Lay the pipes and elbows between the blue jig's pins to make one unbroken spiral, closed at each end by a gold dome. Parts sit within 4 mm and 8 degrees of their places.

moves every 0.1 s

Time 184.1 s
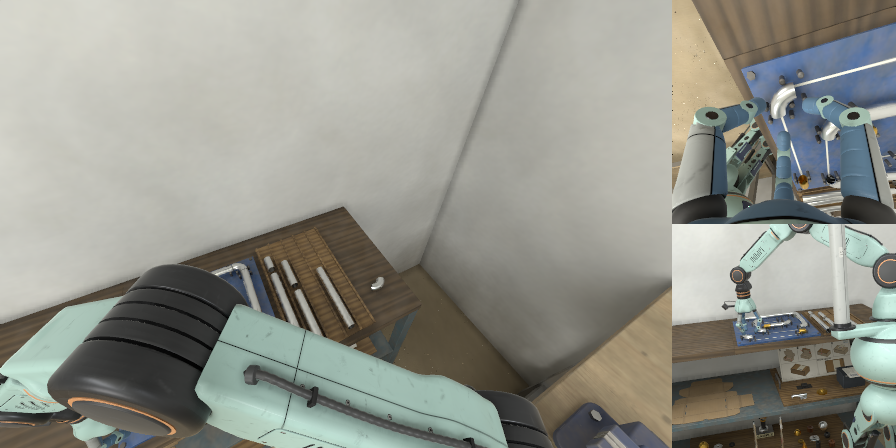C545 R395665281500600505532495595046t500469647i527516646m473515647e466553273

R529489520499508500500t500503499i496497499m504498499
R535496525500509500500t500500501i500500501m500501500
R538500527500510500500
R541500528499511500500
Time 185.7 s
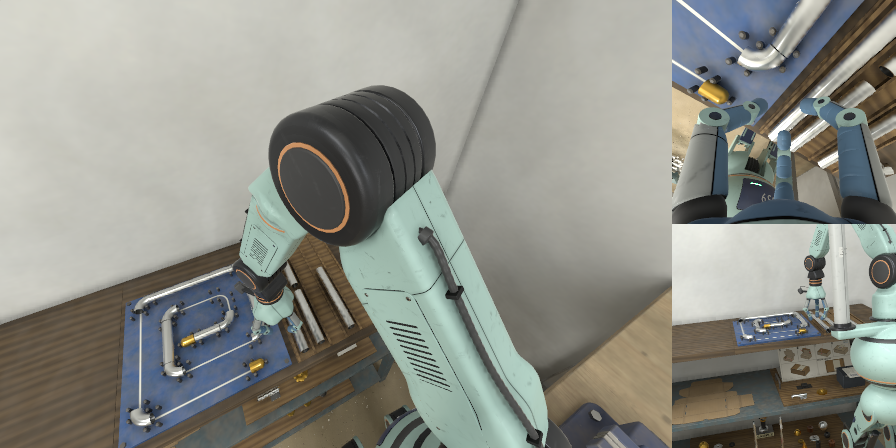C545 R465664328499600500582500558043t500470647i525515647m474515646e503529299

R537507526500510499500
R532507522500509499500
R523505516500506500500
R515503511500504500500
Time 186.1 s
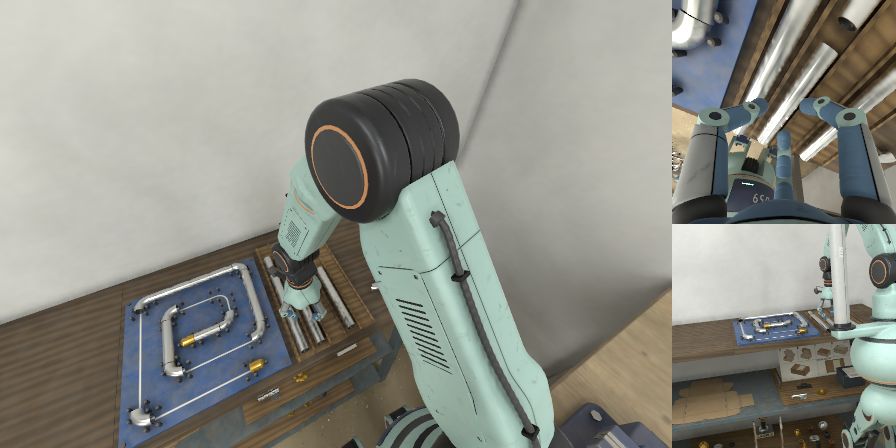C545 R479667338499600500588501547043t500470647i525515647m474515646e508529305

R507502505
hold
hold
hold
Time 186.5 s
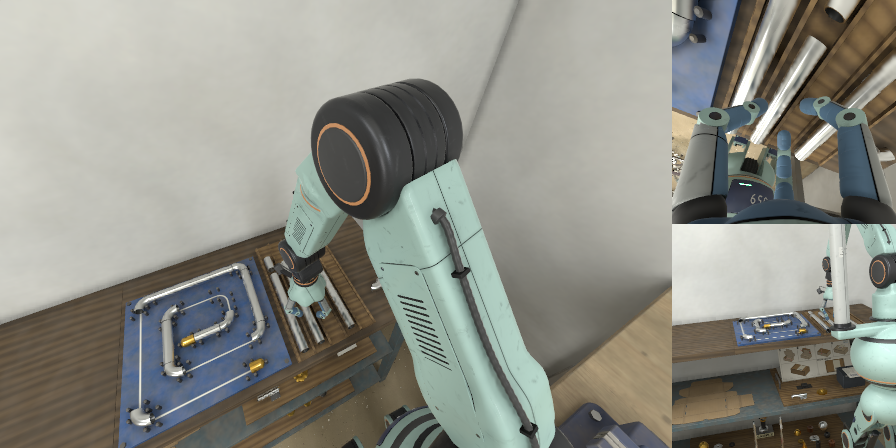C545 R481667339499600500589500545043t500470647i525515647m474515646e509530306

R500505500
R499510500
R499512500
R500512500
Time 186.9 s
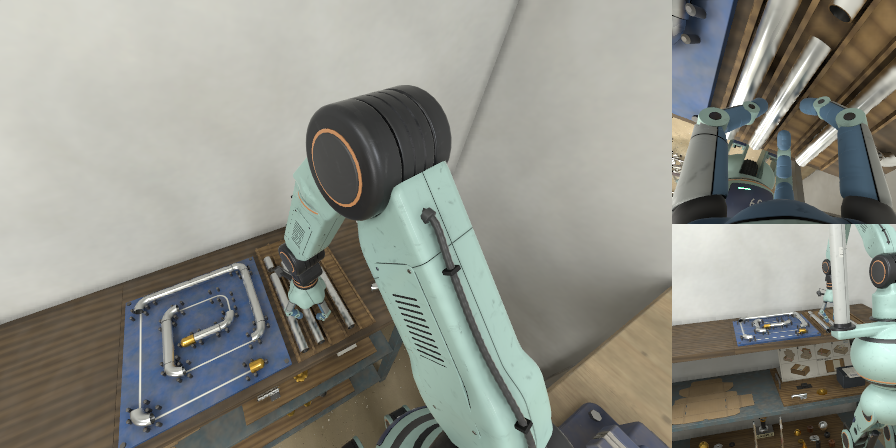C545 R481671339500600500589500546043t500470647i525515647m474515646e507532308

R500510500
R500508500
R500505500
R500503500
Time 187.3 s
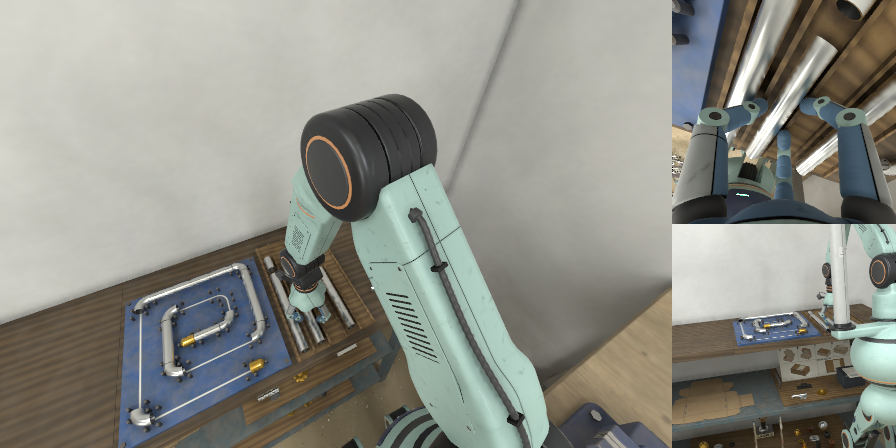C545 R481674339500600500589500545043t500470647i525515647m474515646e506534310

hold
hold
Ri500500499
Rt500506499i490494499m509494500
Ri490494500
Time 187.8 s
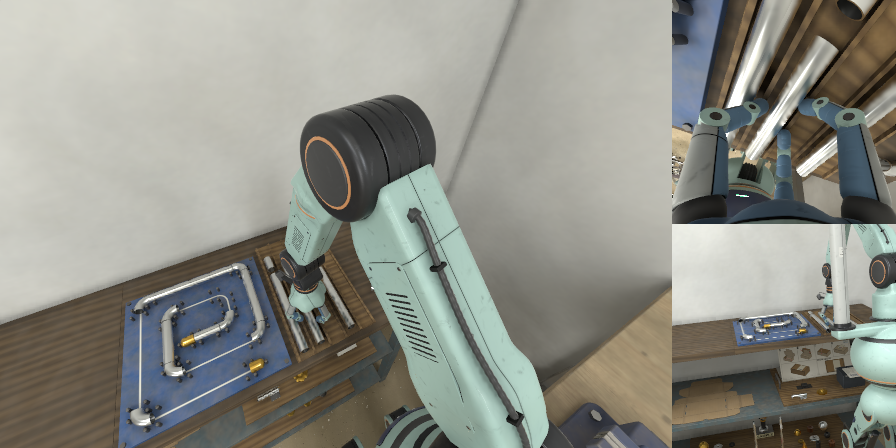C545 R481674339499600500589500546036t500473647i522513647m477513647e506534310

Rt500506499i494497500m509495500
Rt500501500i496497500
Rt500504499i496497498m503498499
Rt500508497i491494495m507495496
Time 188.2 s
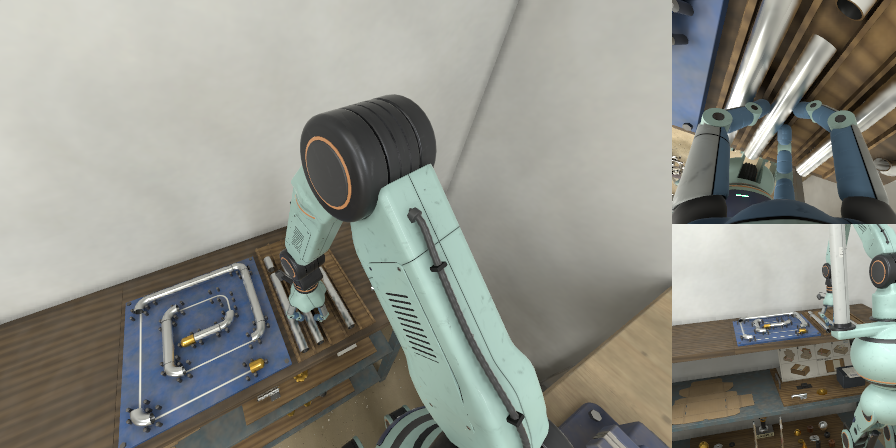C545 R481674339500600500589500546028t500473647i517511647m483511647e506534310

Rt500513495i486491492m512492493
Rt500514495i487491493m512492493
Rt500514495m510492494
hold
Rm506492496
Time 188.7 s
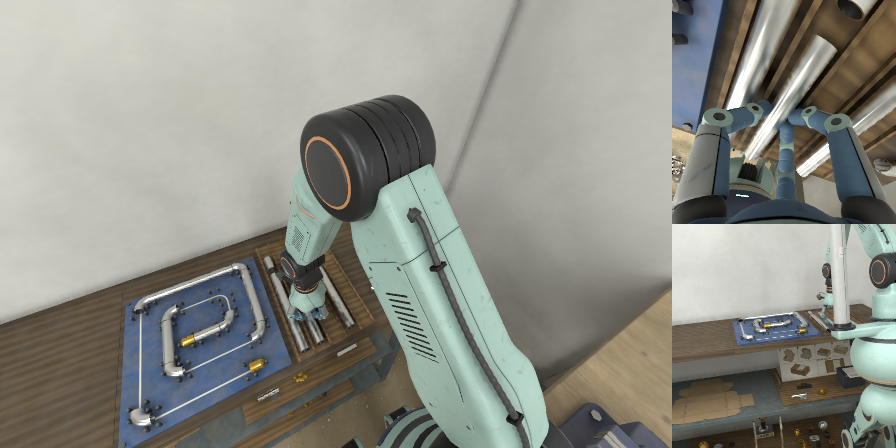C545 R481674339499600500589500546018t500475647i508510643m492510643e506534310

hold
hold
R500495500
R500488500
R498482499500499500500
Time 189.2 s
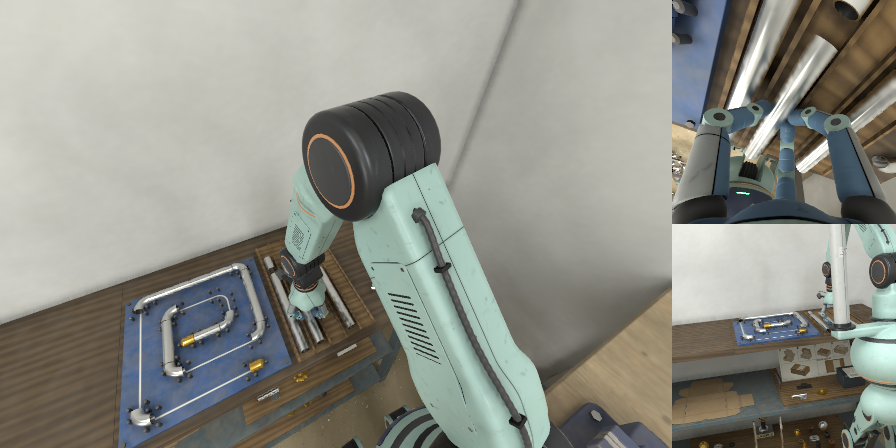C545 R481672339500600500589500546017t500475647i507510643m492510643e507533309

R496478498500496500500
R490475496500492500500
R483476492500487500500
R476484489500481500500
